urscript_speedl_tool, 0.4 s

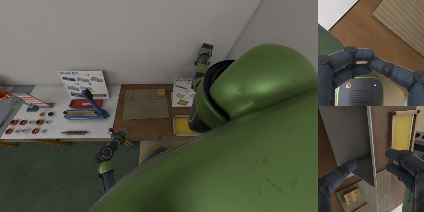R 345 720 677, 1 87 -50, 2 -50 -87, 41, tips 0 -30 145, 12 29 147, -12 29 147. L -275 773 191, -22 82 53, 82 -14 56, 0, tips 0 4 130, 12 -4 131, -12 -4 131. Base. Head -37 62. Camera 1794, 0 88 47, 100 0 0

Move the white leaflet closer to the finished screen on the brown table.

speedl(in_tool([0.002, 0.002, 0.051, 0.00, 0.00, 0.00]), a=5) # right
rq_move(172) # right
set_thumb([0.000, 0.000, 0.000]) # right
set_index([0.000, 0.000, 0.000]) # right
set_middle([0.000, 0.000, 0.000]) # right
speedl(in_tool([0.000, 0.000, 0.000, 0.00, 0.00, 0.00]), a=5) # left
rq_move(255) # left
set_thumb([0.000, 0.000, 0.000]) # left
set_index([0.000, 0.000, 0.000]) # left
set_middle([0.000, 0.000, 0.000]) # left
set_base([0.000, 0.000, 0.000])
set_head([0.00, 0.00])
